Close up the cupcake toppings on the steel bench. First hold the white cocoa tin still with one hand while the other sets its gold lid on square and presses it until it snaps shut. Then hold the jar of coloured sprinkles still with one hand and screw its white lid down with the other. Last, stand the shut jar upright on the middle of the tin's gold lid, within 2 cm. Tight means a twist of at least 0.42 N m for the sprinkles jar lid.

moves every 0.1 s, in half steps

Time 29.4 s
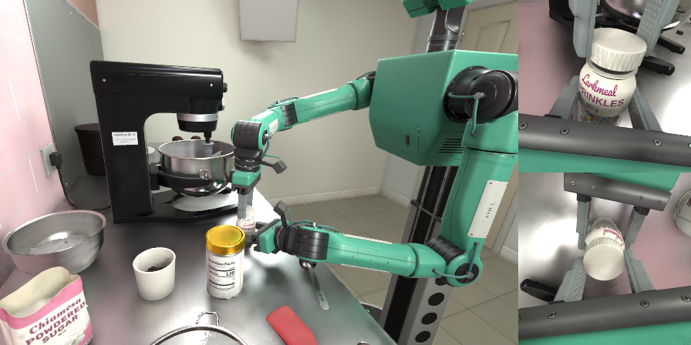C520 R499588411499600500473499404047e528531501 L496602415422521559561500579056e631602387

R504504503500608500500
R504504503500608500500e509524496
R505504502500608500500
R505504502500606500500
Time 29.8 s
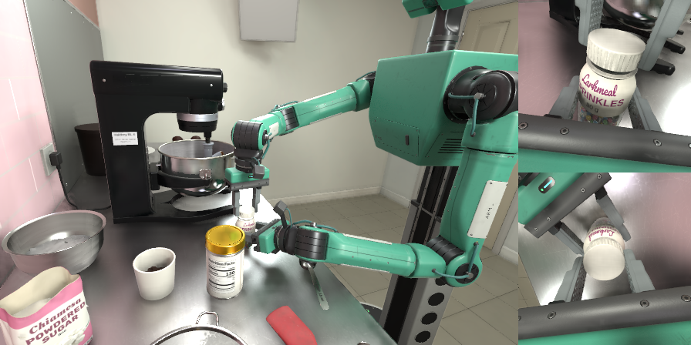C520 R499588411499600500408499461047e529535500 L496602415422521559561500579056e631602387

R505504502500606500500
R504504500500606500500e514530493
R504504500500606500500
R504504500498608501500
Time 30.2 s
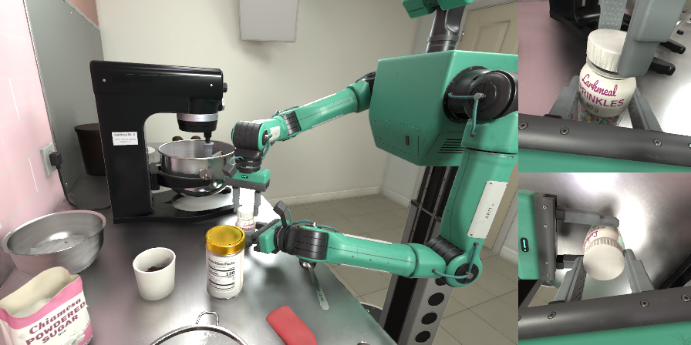C520 R500589411500600500408500539047e531540499 L496602415422521559561500579056e631602387

R504504500498608501500
R504504500500608500500 L502498504
R504504498501608502500e518528487
R504504498499606503500
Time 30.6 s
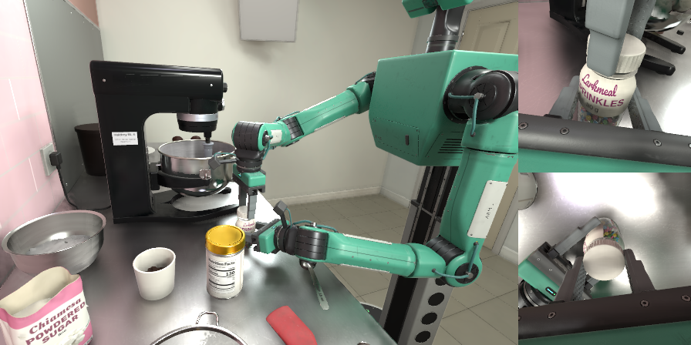C520 R500589411500600500455500589047e534545497 L496602415422521559561500580056e631602387

R502504499499606503500
R502502499498608501500
R502502499498608501500
R502502499499604503500e506508495
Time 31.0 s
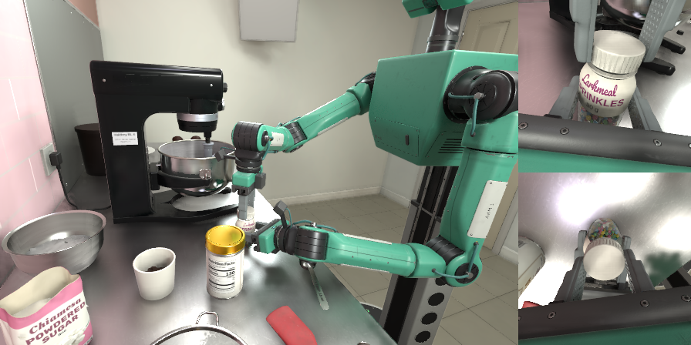C520 R500589411500600500541500591047e537550495 L496602415422521559561500579056e631602387

R501502502501588502500
R501502502501568502500e503502496
R501502502501548502500e496494502
R501502502501532502500
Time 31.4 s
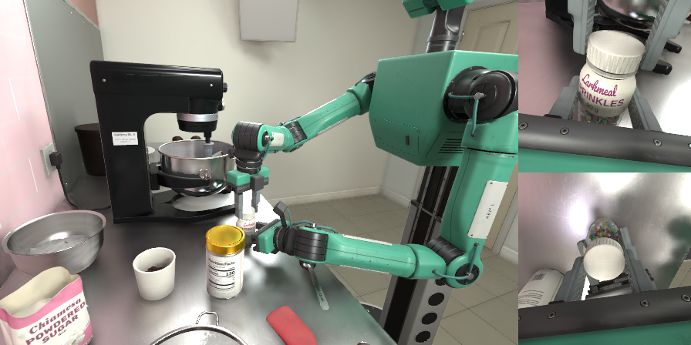C520 R500589411500600500573500568047e536549495 L496602415424520561563500578056e630602386

R500502500499524503500
hold
hold
hold
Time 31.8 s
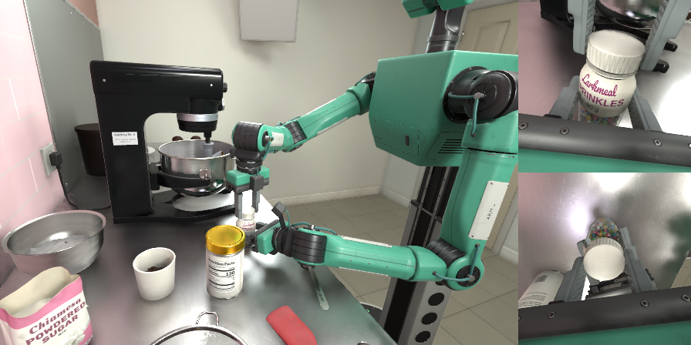C520 R500589411500600500576500565047e536549495 L496602415426520564565500576056e629602384

R499502503498514501540
R499502503498514501540
R501500502498512501536
hold
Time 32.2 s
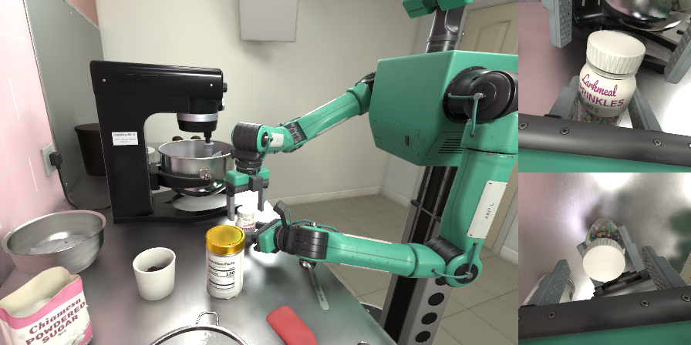C520 R500589411500600499579500561093e537550496 L496602415422521559561500580056e631602387

hold
hold
R503490501
R504476503
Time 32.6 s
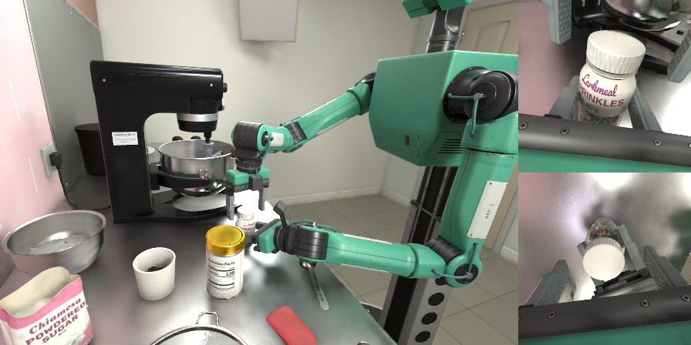C520 R500589411500600499580500560093e537550496 L496602415422521559561500579056e631602387

R509458509499500503500e485476511
R518442518496500506503e477468535
R534436530492500511506e474472561 L502494504
R551442547487500515500e478484584 L502486504
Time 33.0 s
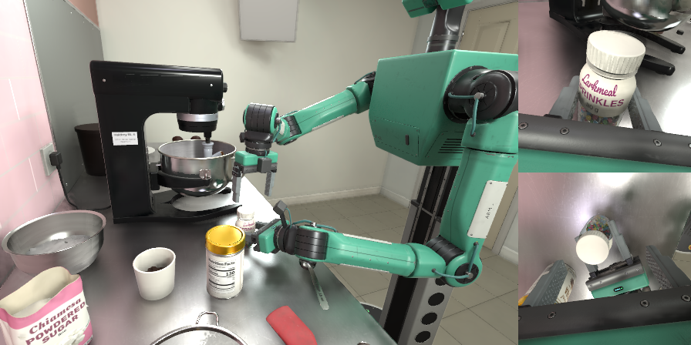C520 R505576415493600495580508560099e532544503 L496601415422521559561500579056e631602387

R562450557484500517505e491502593 L502464504
R570456562482500518500 L502438504
R571462561483500519504 L501418497
R570468559484500519500 L498408486e468498489
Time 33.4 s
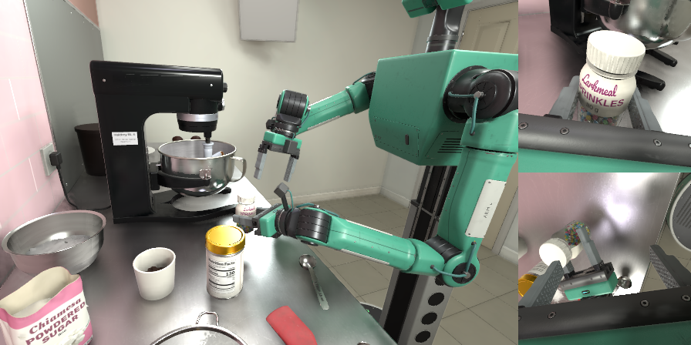C520 R519567428479596482577528557108e532547523 L495588414422521559561500579056e629602386

R562474550485500516500 L494406469e460496481
R548482539490498511500 L490410452e455492466
R529488524495498507500 L489418439e452486454
R513494509 L486424429e451482448
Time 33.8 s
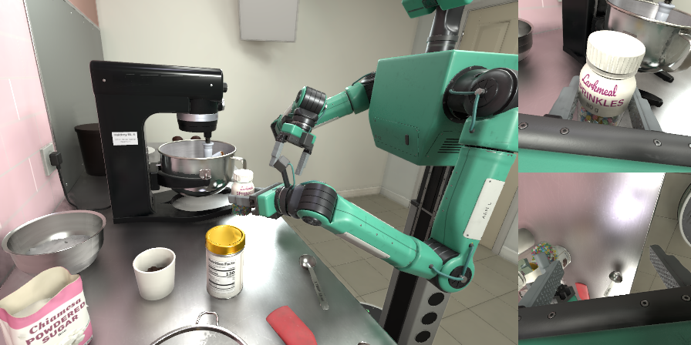C520 R528564435471592475574538555108e535549534 L493569403422521559561500579056e620600379

L484438421e456480446
R503500501 L483454413e462480443
L482472411e470480446
L483486413e475480452
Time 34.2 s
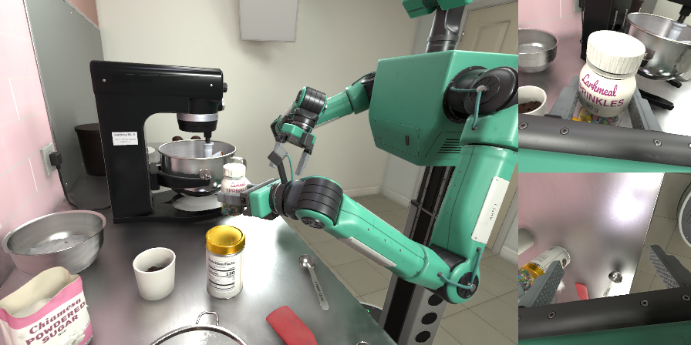C520 R528564435472593475574537556108e535549534 L488561384423521560561500579056e612596367

L486494425e481482460
L490496447e485486474
L495498471
L500498491
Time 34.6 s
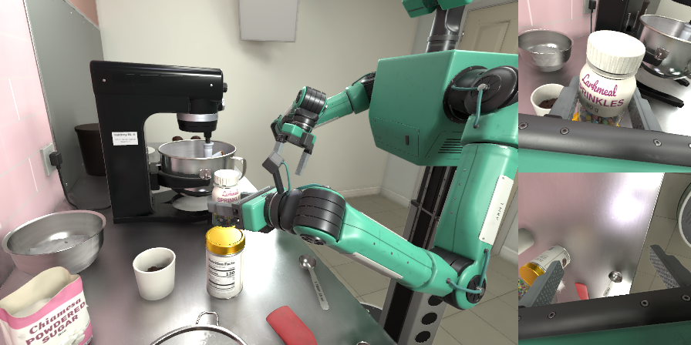C520 R528564435472593475574537556108e535549534 L486561374422521560561500579056e609593361

hold
hold
hold
L501504502
L501510502
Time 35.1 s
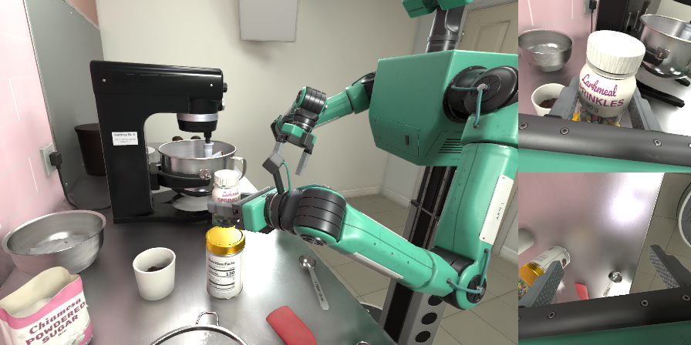C520 R528564435472593475574537556108e535549534 L486562374422521559561500579056e609593361

L501518502
L500524500
L500522500
L503518501
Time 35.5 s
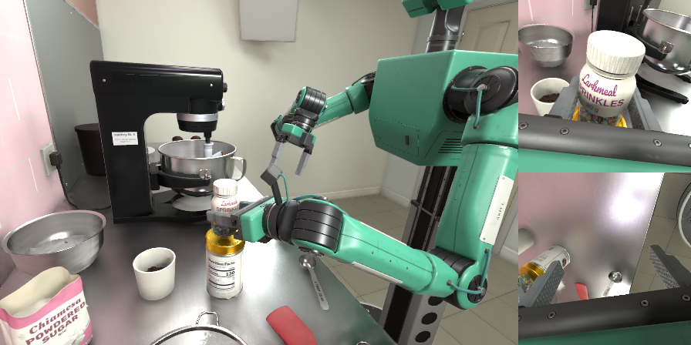C520 R528564435472593475574537556108e535549534 L486566374422521560561500579056e611593361

L504512503
L504506503
hold
L501504502
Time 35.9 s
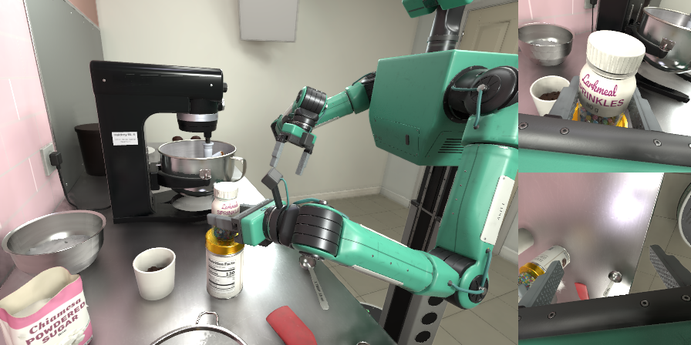C520 R528564435472593475574537556108e535549534 L486568374422521559561500579056e611594362

hold
hold
L501504502500500500540
L501504502500500500540
L501500502500500500539
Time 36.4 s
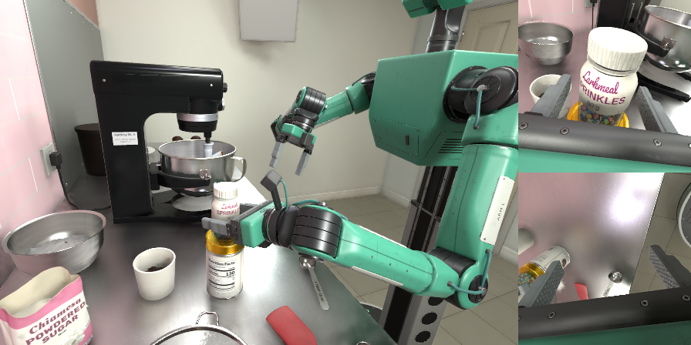C520 R528564435472593475574537556108e535549534 L486569374422521559561500579092e611594362

hold
hold
hold
L508496498
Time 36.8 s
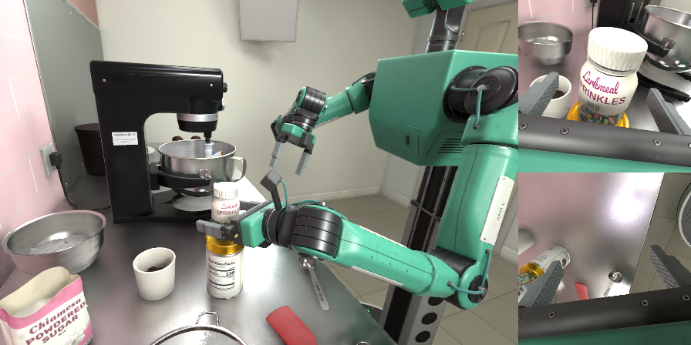C520 R528564435472593475574537556108e535549534 L486569374422521559561500579110e611594362

L516494492
L531488481
L545484470e526502485
L558478459e535500481
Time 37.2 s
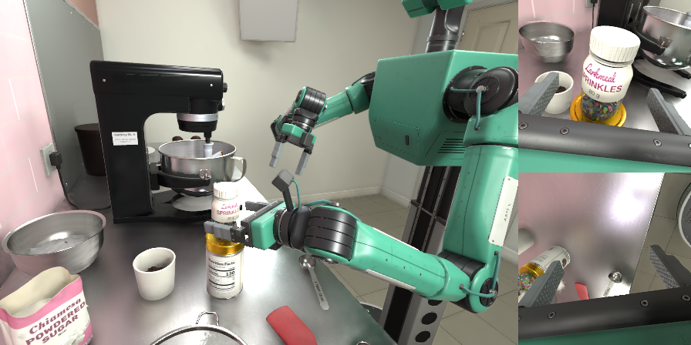C520 R528564435472593475574537556108e535549534 L492567369422521559561500579110e616594359

L566470453e541496474
L568464452e541494469
L567462455
L555464463
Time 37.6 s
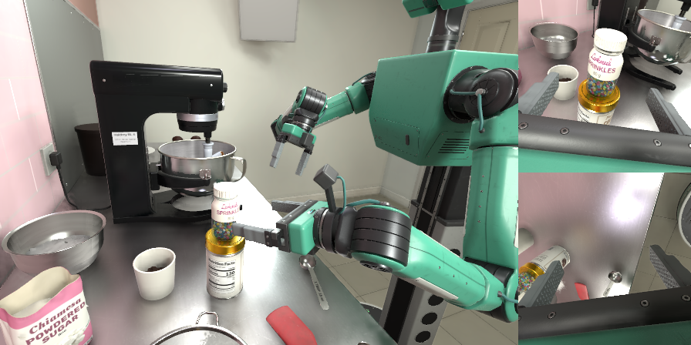C520 R528564435472593475574537556108e535549534 L504561360422521559561500580110e626593353

L539474475
L523484487
hold
hold
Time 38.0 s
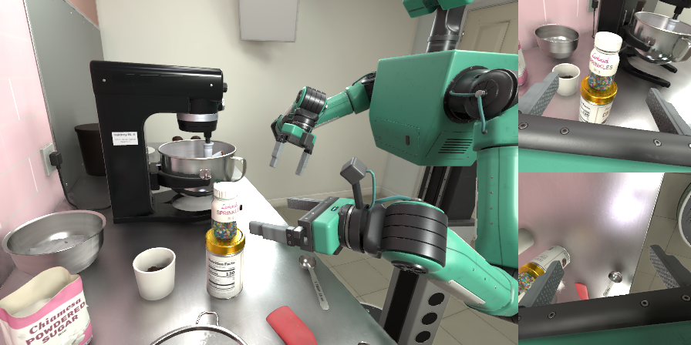C520 R528564435472593475574537556108e535549534 L511557354422521559561500580110e629592350

hold
hold
hold
hold
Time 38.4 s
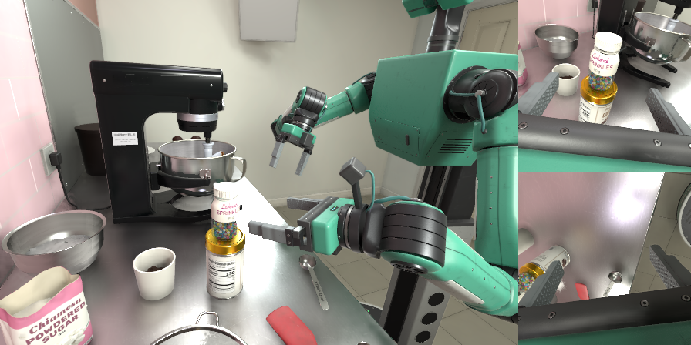C520 R528564435472593475574537556108e535549534 L511557354422521559561500579110e629592350

hold
hold
hold
hold
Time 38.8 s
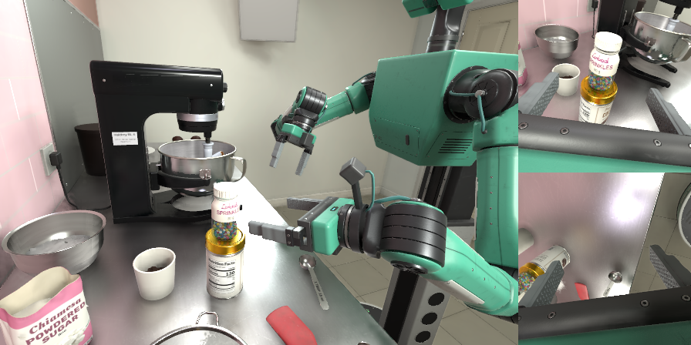C520 R528564435472593475574537556108e535549534 L511557354422521559561500579110e629592350

done
